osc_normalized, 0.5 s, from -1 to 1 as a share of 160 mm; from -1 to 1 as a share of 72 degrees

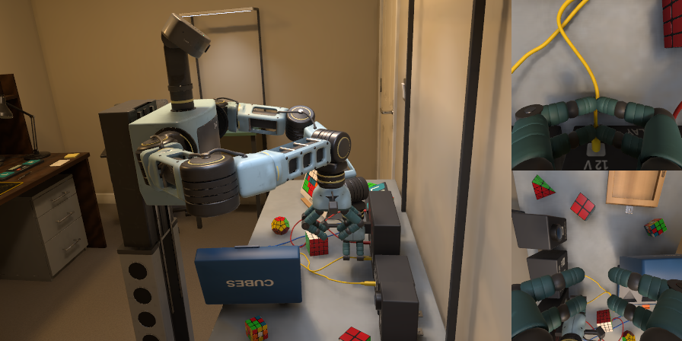R 447 -215 229, 0 0 -100, -100 -6 0, 23, tips 19 -20 109, 19 20 109, -19 20 109, -19 -20 109. L 502 16 35, 0 0 -100, 3 100 0, 0, tips 19 6 109, 19 -7 109, -19 -8 108, -19 6 109. Base. Camera 458 -1090 701, -19 93 -32, 98 17 -8

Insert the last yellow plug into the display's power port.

[-0.115, 0.138, -0.042, 0.001, 0.001, 0.305, 0.58, 0.000, 0.000, 0.000, 0.000, 0.000, 0.000, 0.000, 0.000, 0.000, 0.000, 0.000, 0.000, 0.010, -0.001, 0.002, 0.000, 0.000, 0.000, 0.58, 0.000, 0.114, 0.018, 0.000, -0.131, 0.027, 0.000, -0.108, 0.028, 0.000, 0.119, 0.028, 0.000, 0.000, 0.000]
